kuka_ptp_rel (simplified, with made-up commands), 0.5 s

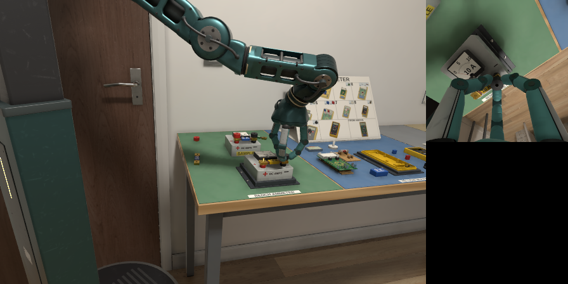R joints 60 48 35 31 -110 53, 367 -399 84, 0 0 -100, -33 -94 0, 18, tips 0 -17 152, 15 9 152, -15 8 151. Torso joints 746. Base. Camera -276 -637 352, 74 58 -34, 62 -78 3

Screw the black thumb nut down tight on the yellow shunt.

PTP_REL {A1 1.28, A2 -5.97, A3 12.12, A4 6.15, A5 3.49, A6 17.04}
GRIP(3.4)
